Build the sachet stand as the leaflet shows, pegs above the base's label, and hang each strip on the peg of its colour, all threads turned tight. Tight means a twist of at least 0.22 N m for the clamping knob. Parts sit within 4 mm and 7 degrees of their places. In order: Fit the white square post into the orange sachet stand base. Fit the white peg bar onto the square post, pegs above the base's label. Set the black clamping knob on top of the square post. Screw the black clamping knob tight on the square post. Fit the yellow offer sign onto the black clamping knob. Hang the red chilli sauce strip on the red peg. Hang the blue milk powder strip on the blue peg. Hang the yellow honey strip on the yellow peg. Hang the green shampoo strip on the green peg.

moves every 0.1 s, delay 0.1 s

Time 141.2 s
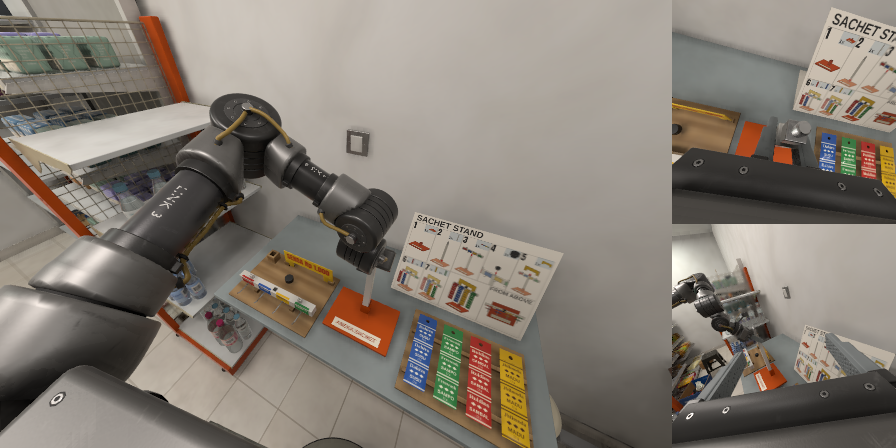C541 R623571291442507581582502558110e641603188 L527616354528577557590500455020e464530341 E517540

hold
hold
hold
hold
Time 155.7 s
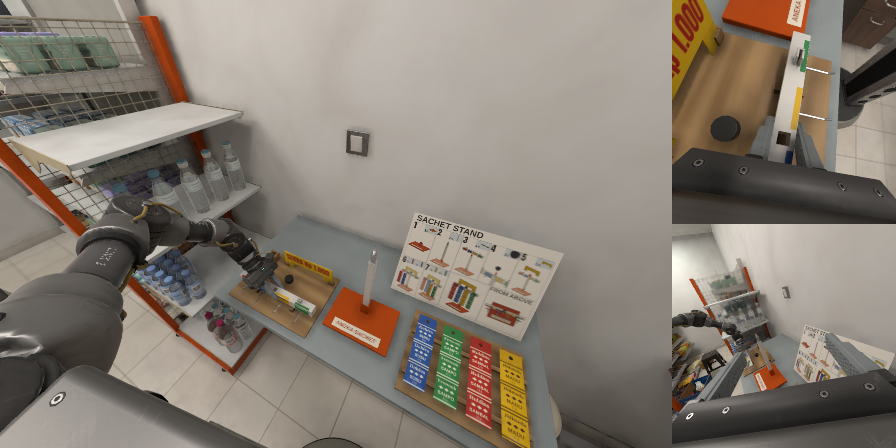C541 R623571291442507581582503558110e640603187 L450674360554579471454499411028e397571334 E517540

L518456496
L528450494498502500500
L532450492498503500500
L536450491498504499500
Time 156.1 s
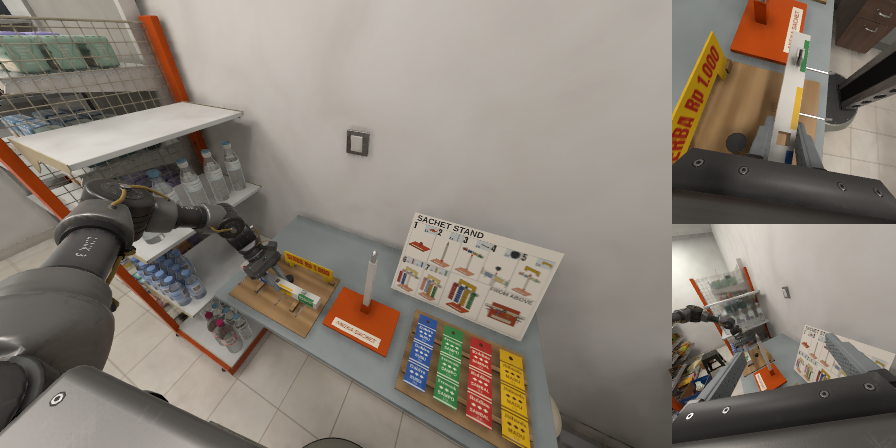C541 R623571291442507581582503558110e641603187 L456658359554579470453498412028e395561335 E517540

L536451490498503499500
L534451489498503499500
L532450488
L531449487500502499500e506474500
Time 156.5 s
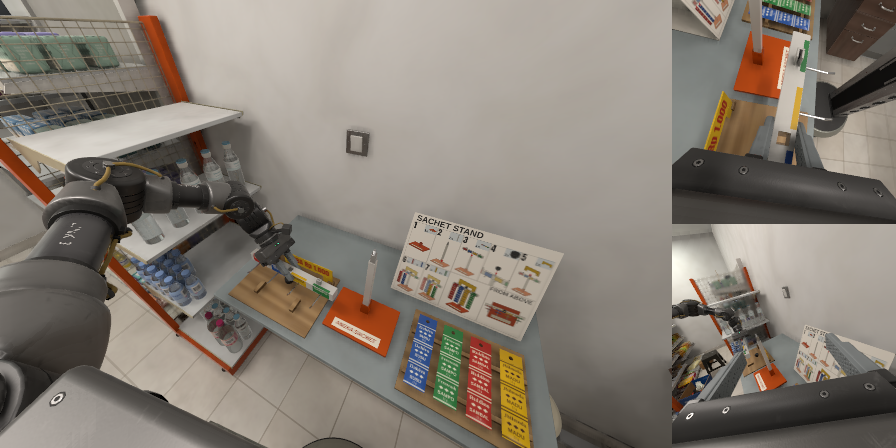C541 R623571291442507581582503558110e640603187 L470638355553578466449496414028e396551336 E517540

L531449487500502499500e506473501
L531450487e508475501
L534451488501501499500e511478502
L539457490502500499500e516482504
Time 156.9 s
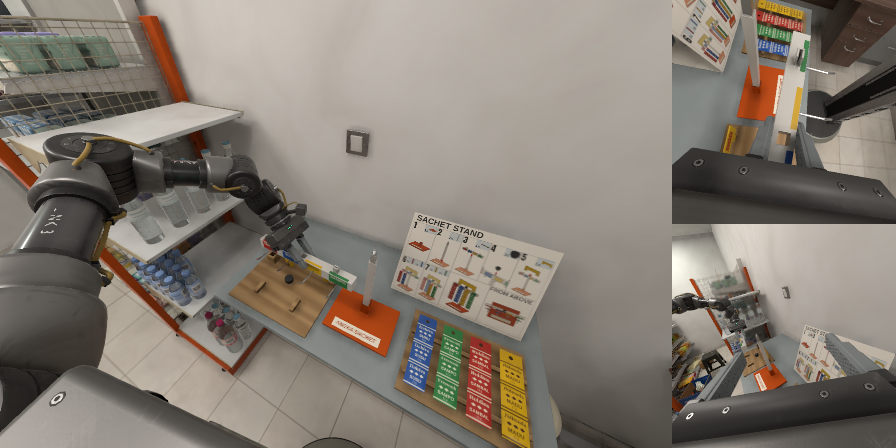C541 R623571291442507581582503558110e640603187 L483618351552577465447497415028e399541336 E517540

L544460493502499499500e523481506
L550468495501498500500e532484509
L554474497501498500500e539487510
L556480500501498500500e544491511
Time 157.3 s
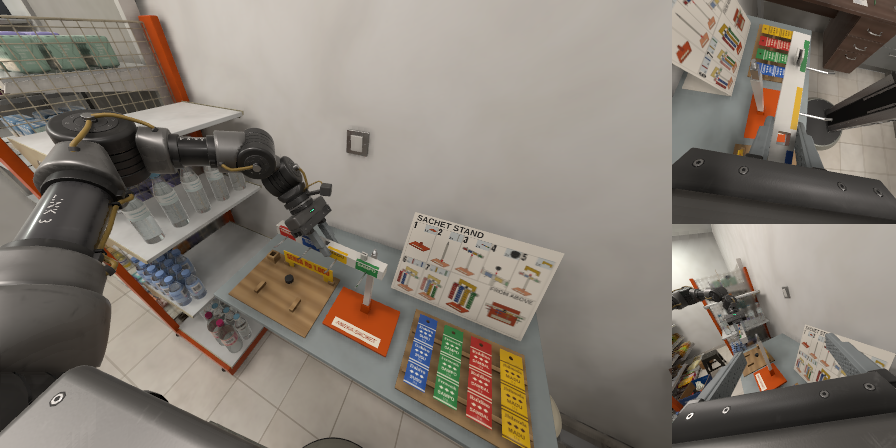C541 R623571291442507581582503558110e641603187 L500602348553578467448499414028e408533339 E517540

L555485501501497500500e546493509
L548493502e542496507
L539500502500498500500
L525506502
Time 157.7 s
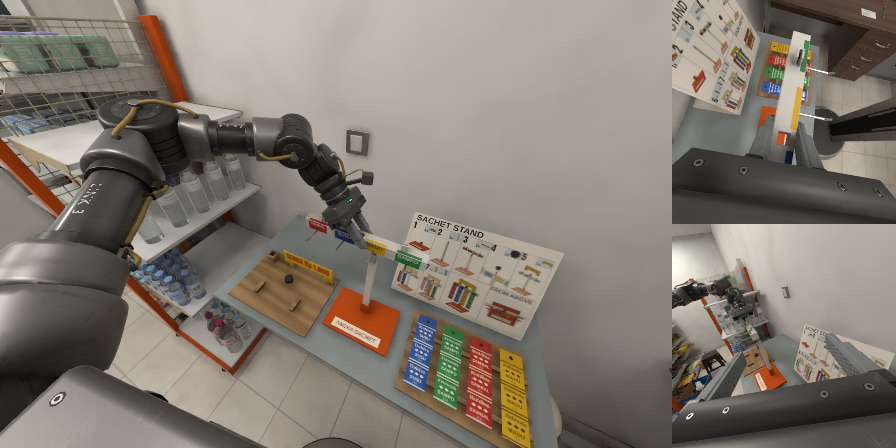C541 R623571291442507581582503558110e640602187 L522596348554579469451499413028e426530342 E517540

L514509501
L505507501501499500500
hold
hold
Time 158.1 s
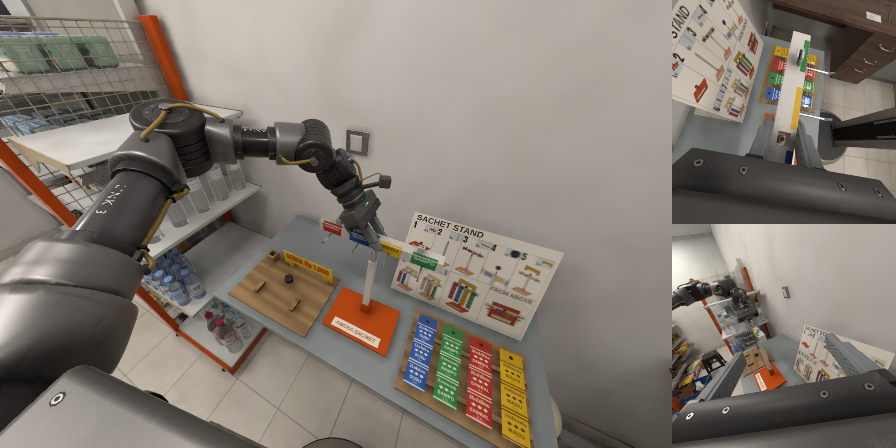C541 R623571291442507581582503558110e640602187 L529599348554579470452499412028e433531344 E517540

L499499499
hold
L499500499
L499502498
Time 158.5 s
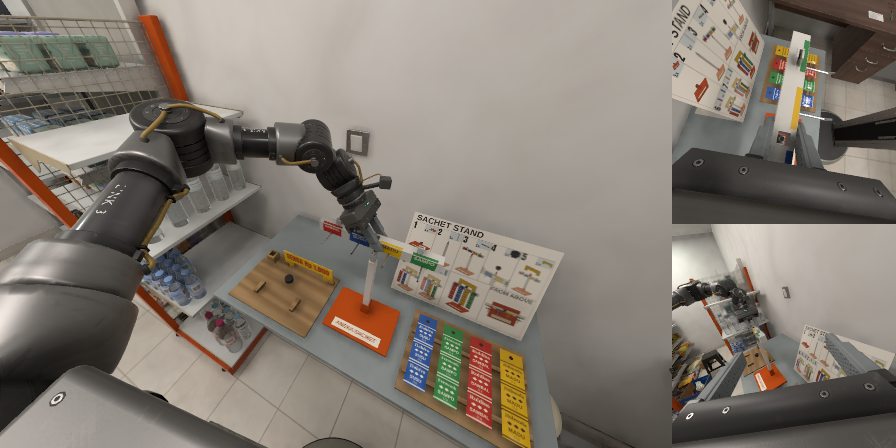C541 R623571291442507581582503558110e641602187 L529599348554579471453500412028e433531344 E517540

L499504498500501499500
L499505498
L499506499
L499506499
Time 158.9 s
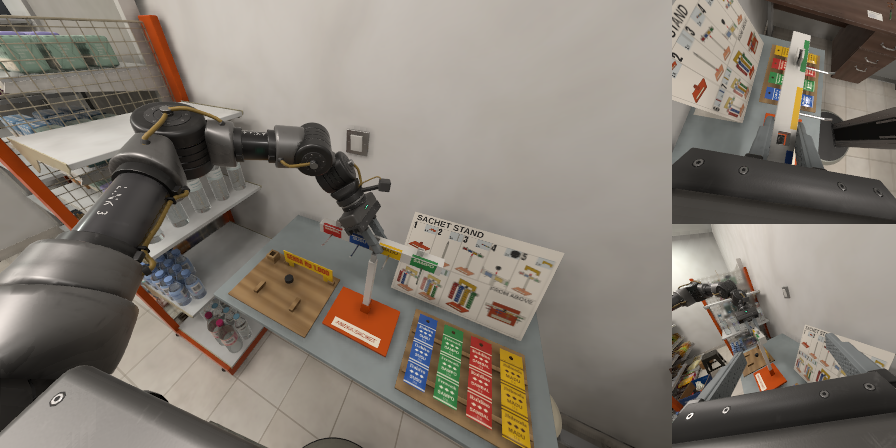C541 R623571291442507581582503558110e641602187 L529601348554579470452500412028e432533344 E517540

L499505500
L500505500
L500505500
L500505499
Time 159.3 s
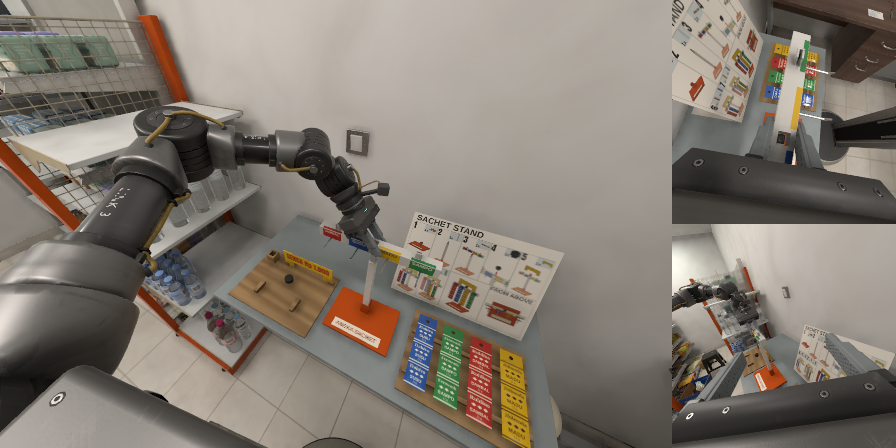C541 R623571291442507581582503558110e641602187 L529603348554579470452500412028e432534344 E517540

L499505500
L499506500
L500506500
L500505500
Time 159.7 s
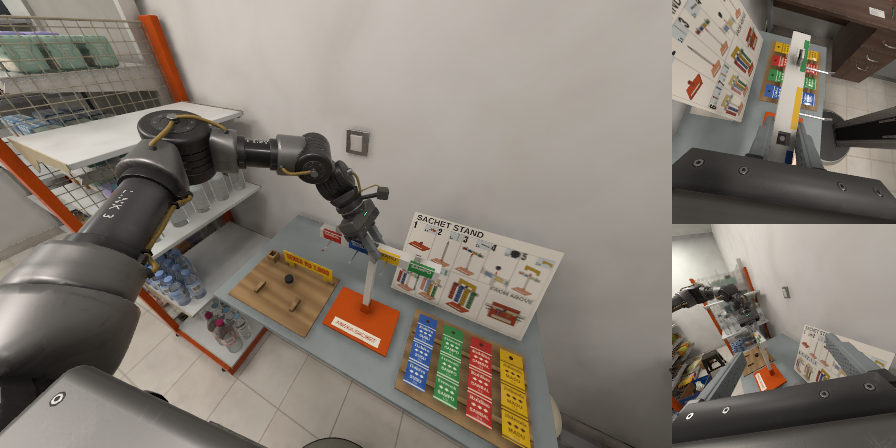C541 R623571291442507581582503558110e641602187 L529606348554579470452500412028e433536345 E517540

L500505500
L499505500
L499505499
L499505500
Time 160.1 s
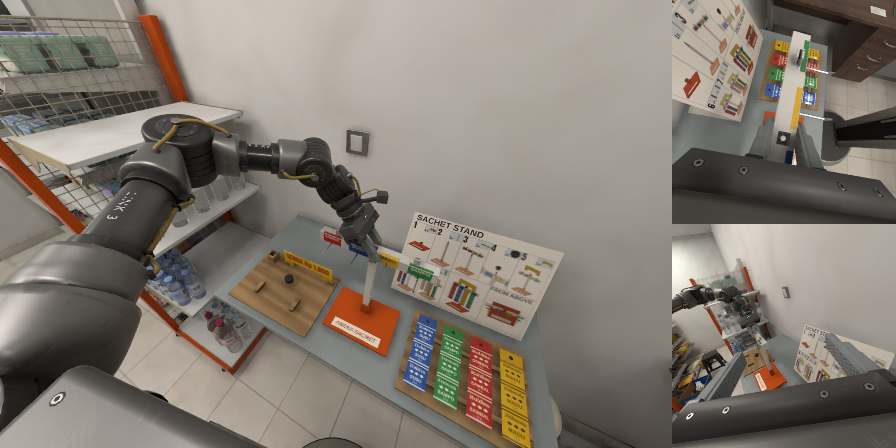C541 R623571291442507581582503558110e641602187 L529608348554579470452500412028e433537345 E517540

L500506500
L500506500
L500505499
L499505500
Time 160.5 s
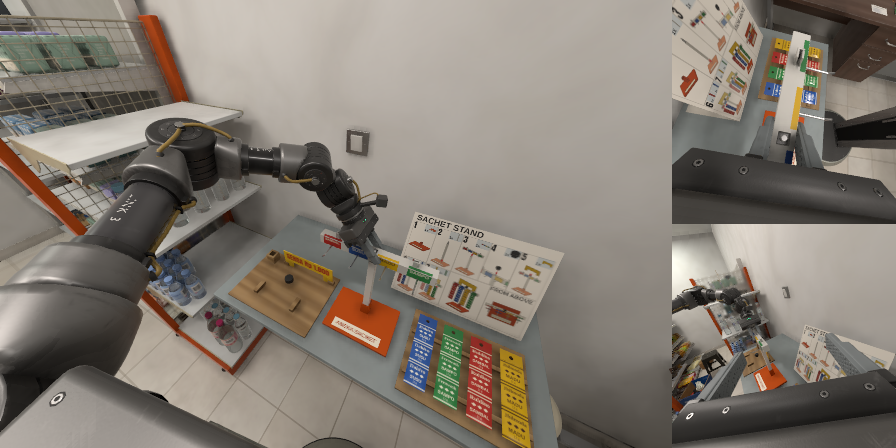C541 R623571291442507581582503558110e641602187 L529611347554579470452500412028e433539345 E517540

L499505500
L499504500
hold
hold
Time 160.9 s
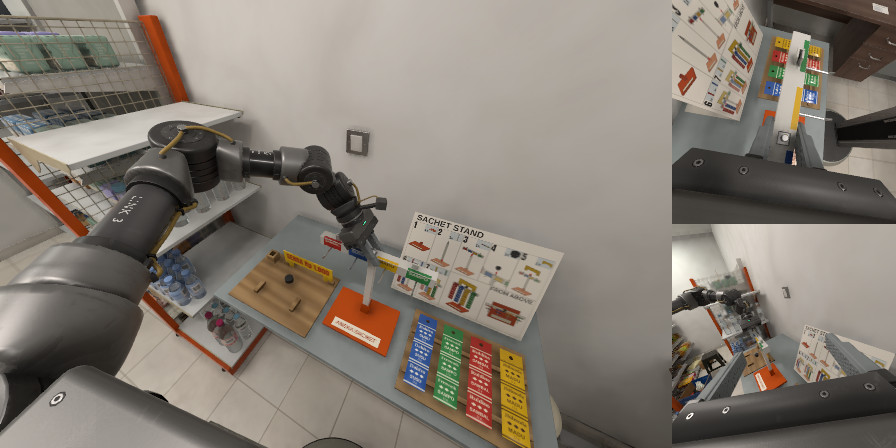C541 R623571291442507581582503558110e641602187 L529612348554579470452500412028e433540346 E517540

hold
L500500501
hold
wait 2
L500499500
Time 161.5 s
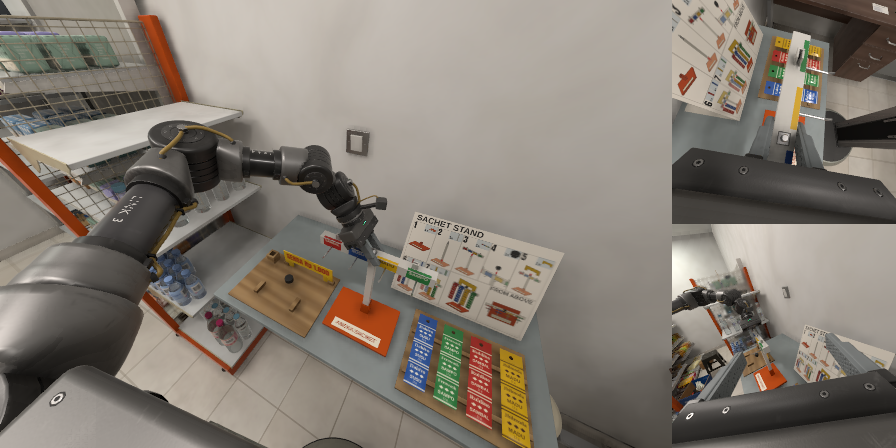C541 R623571291442507581582503558110e641602187 L529612348554579470452500412028e433540345 E517540

hold
hold
hold
L500500500500500500528
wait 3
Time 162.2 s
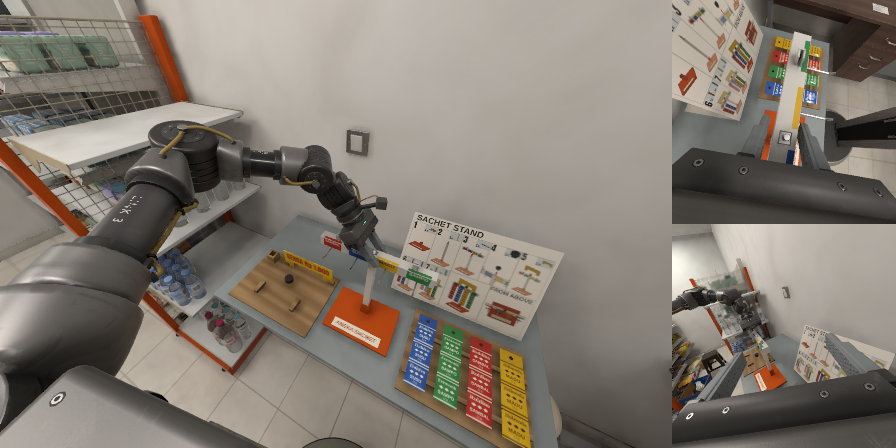C541 R623571291442507581582503558110e641602187 L529612348554579470452500412046e434540345 E517540

L499500500
L496496501
L491490504
L486482507500499500500
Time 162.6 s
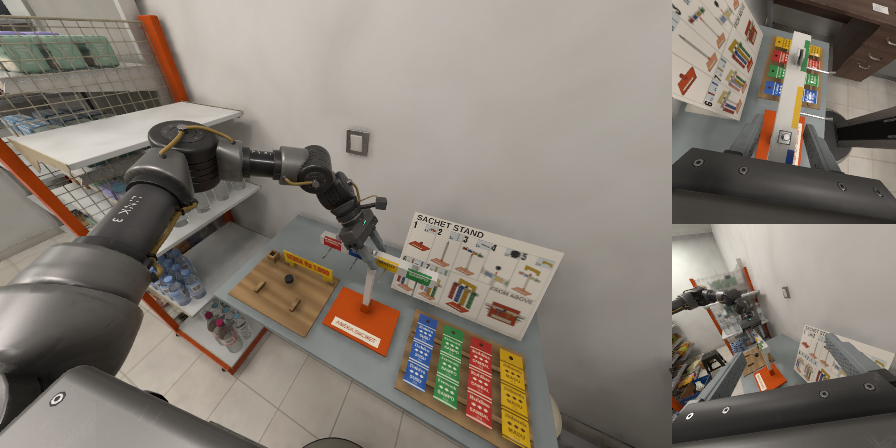C541 R623571291442507581582503558110e641602187 L529612348554579470452500412056e433539345 E517540

L481476510500497501500
L474474514499493503500
L466475519498488506500
L460479521498484507500
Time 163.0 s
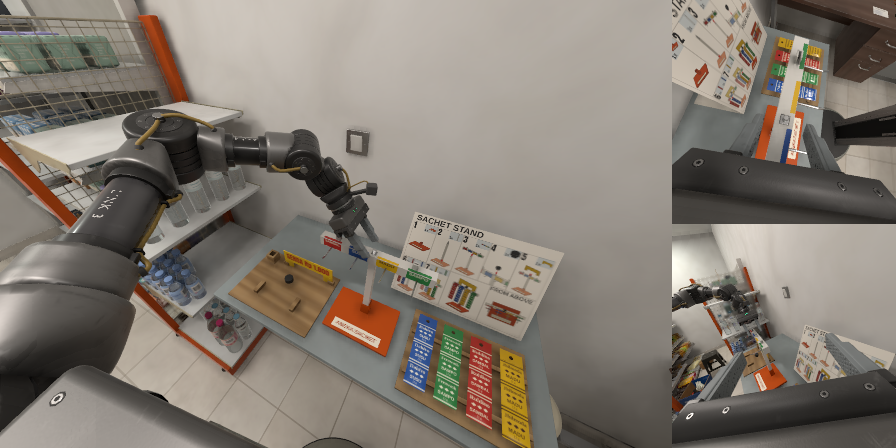C541 R623571291442507581582503558110e641602187 L521603352554579472456499410056e426534344 E517540

L457485522498482508509
L455492522498481508500
L455498521497482508500
L456506519497482509500
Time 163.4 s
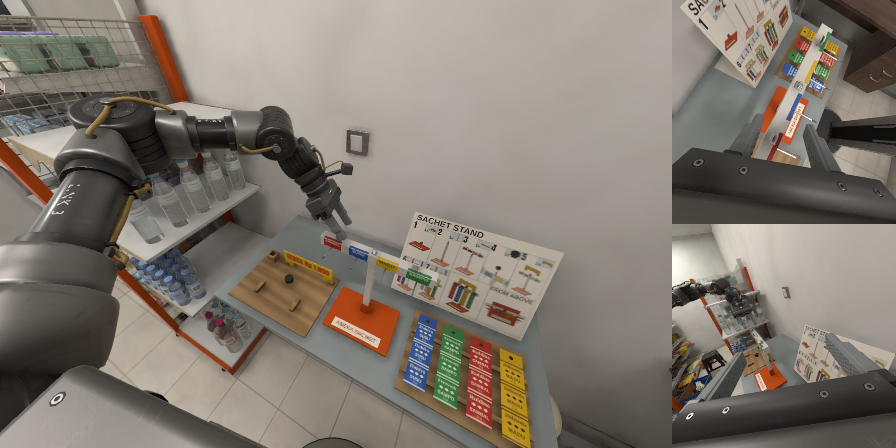C541 R623571291442507581582503558110e641602187 L504597361551584483479493402063e414528340 E517540

L457513517497482509500
L458522514498482509500e482503494
L458530512498482509500
L461536510498482509500
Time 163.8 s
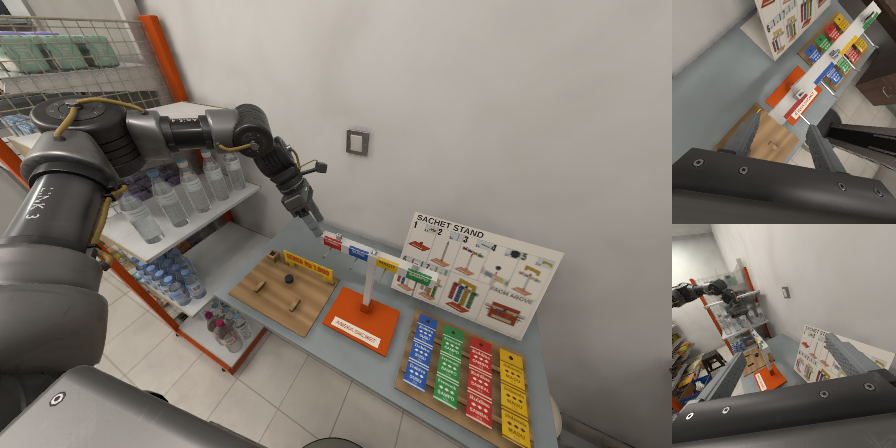C541 R623571291442507581582503558110e641602187 L487602367544589491506488401065e405529337 E517540

L463541509497482509500
L467544508497482509500
L470545508497482509500
L474543507498482509500
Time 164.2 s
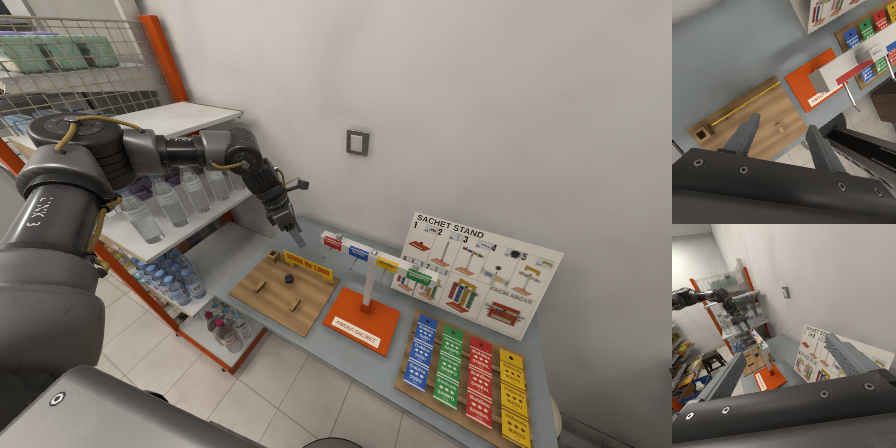C541 R623571291442507581582503558110e641602187 L472618371534594498532486406065e400535336 E517540

L478541507498482509500
L481539507498482509500
L484539508498481509500e512514507
L486537508498482508500e515515507
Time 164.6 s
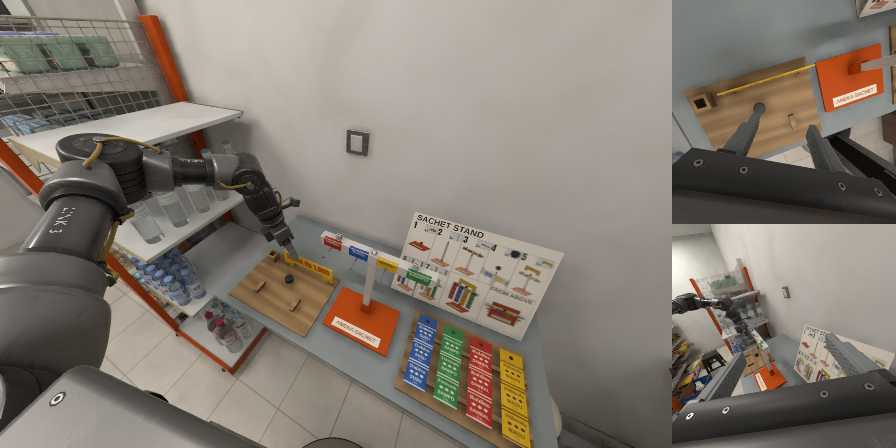C541 R623571291442507581582503558110e641602187 L462635374522597501556488418065e402543338 E517540

L488535507498482508500
L490533507498482508500
L491532507498482508500
L493529506498485508500
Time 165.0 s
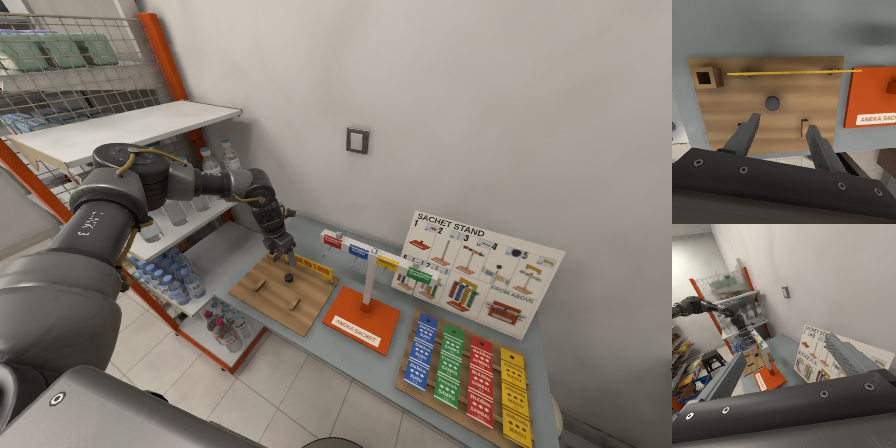C541 R623569291442507581582503558110e641602188 L457648377511599502576493436065e408549341 E517540

L495525504498487507500
L497519503499490505500
L498515501499493503500
L499508501
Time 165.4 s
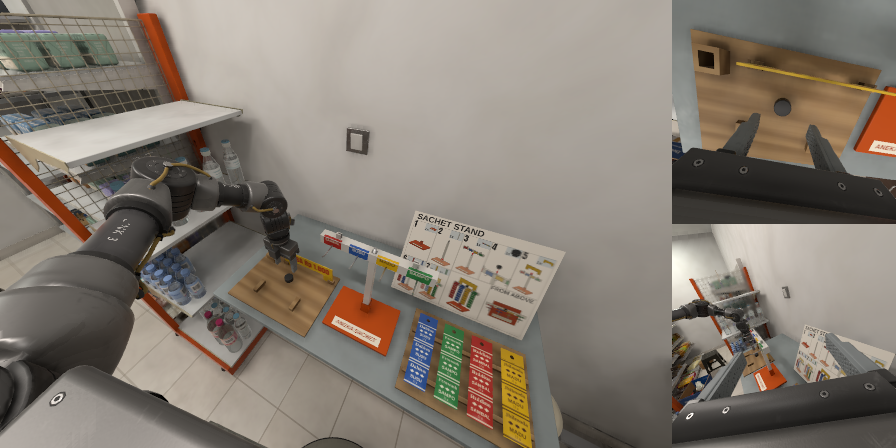C541 R623569291442507581582503558110e641602187 L455658379501600500587499451065e416556343 E517540

L499504500500499501500
hold
hold
L500508500
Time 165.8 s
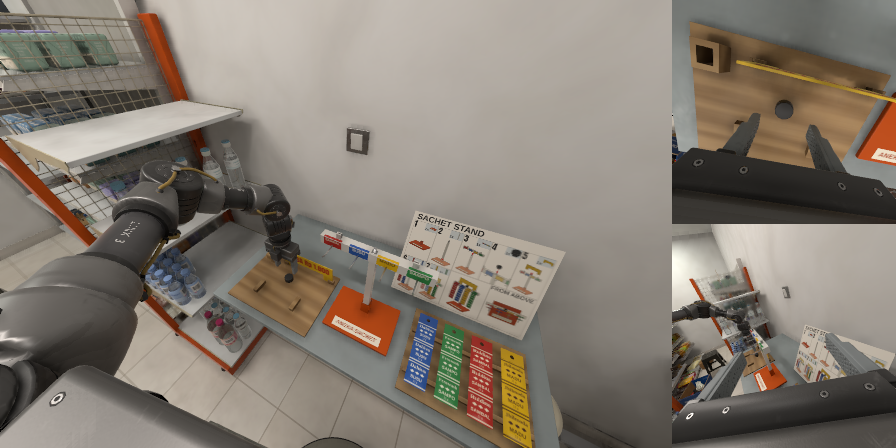C541 R623569291442507581582503558110e641602188 L455661379499600500589500454065e418558344 E517540

L500517501500500499500
L500526500
L500528500
L500525500
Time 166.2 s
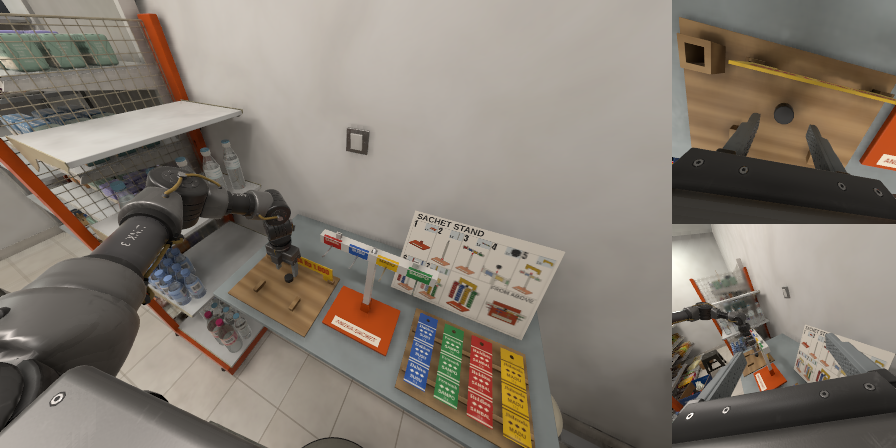C541 R623569291442507581582503558110e641602188 L455667379500600500589500454065e419562344 E517540

L500520500501500500460
L501515500501500500460
L500513499500500500460
L500507501500500500460
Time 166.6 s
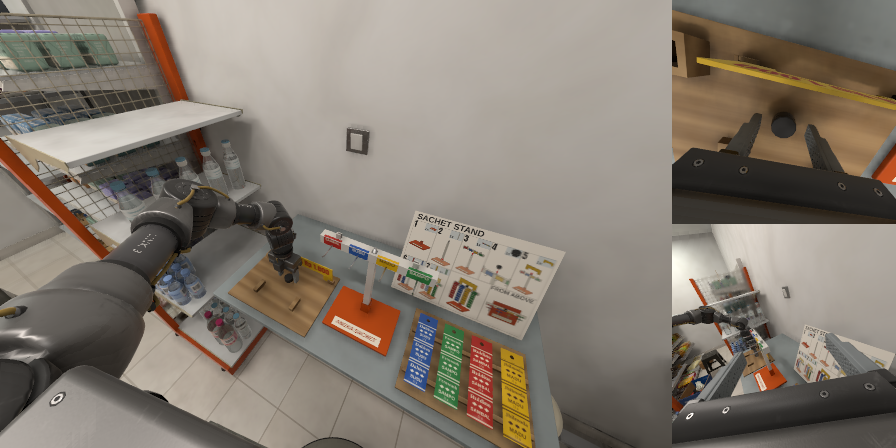C541 R623569291442507581582503558110e641602188 L455676379500600500589500454054e421568343 E517540

L500503500500500500461
hold
hold
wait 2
L500491500500499500500
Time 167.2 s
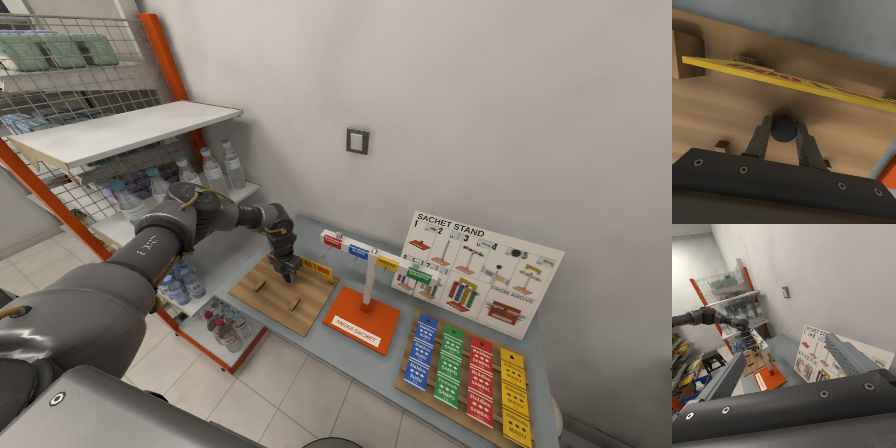C541 R623569291442507581582503558110e641602188 L455677379500600500589500454033e422569344 E517540

L501479499500498500500
L503464495500494500500
L505455487500489500500
L508448481500486500500
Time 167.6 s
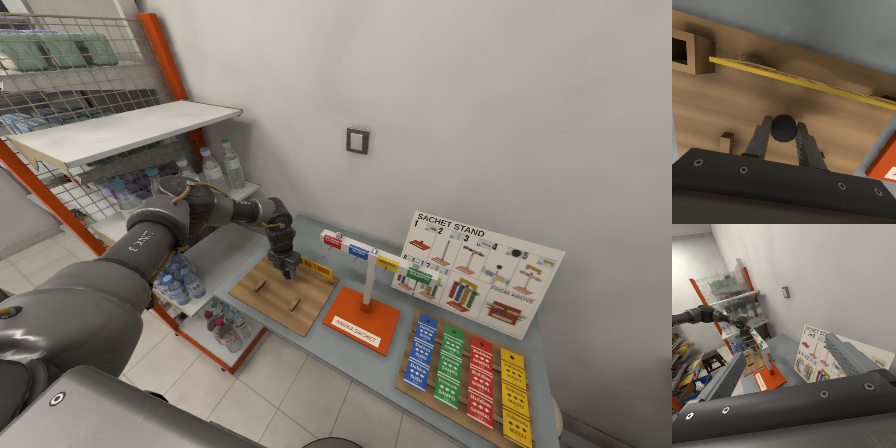C541 R623569291442507581582503558110e641602187 L455670378500600500590500457033e419564343 E517540

L511447477500484500500e485467498
L513447476499484500500
L514446475499483500500
L515445477499483500500e497464497
